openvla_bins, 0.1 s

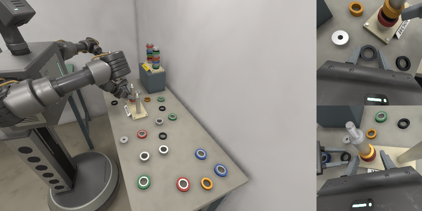R -192 -64 1009, 51 27 82, 67 47 -57, 61. L -239 -86 1142, 53 84 8, -64 46 -61, 47. Base. Camera 667, 1 -78 -62

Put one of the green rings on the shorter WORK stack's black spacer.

128 138 115 128 128 128 142 133 121 123 128 126 126 85 128 128 128
